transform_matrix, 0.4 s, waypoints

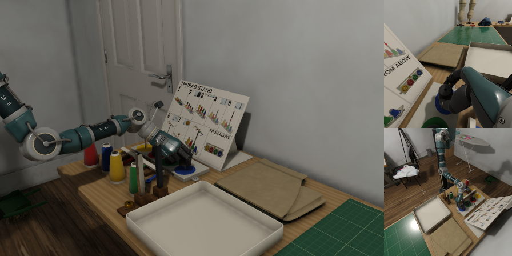R 518 -581 856, 57 -24 -79, -38 -93 1, 34, tips 15 21 124, 24 69 125, 6 71 125, -10 43 56, -22 41 51. Base. Camera -473 -1095 1384, 84 41 -35, 43 -90 -2
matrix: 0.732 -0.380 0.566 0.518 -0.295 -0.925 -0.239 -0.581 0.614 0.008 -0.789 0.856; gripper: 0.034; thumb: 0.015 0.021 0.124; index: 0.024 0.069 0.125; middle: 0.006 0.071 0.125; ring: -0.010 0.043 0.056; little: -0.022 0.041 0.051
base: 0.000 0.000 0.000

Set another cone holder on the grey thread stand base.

matrix: 0.732 -0.380 0.566 0.518 -0.294 -0.925 -0.240 -0.581 0.615 0.009 -0.789 0.831; gripper: 0.021; thumb: 0.016 0.032 0.122; index: 0.024 0.063 0.124; middle: 0.006 0.066 0.123; ring: -0.010 0.044 0.056; little: -0.021 0.041 0.052
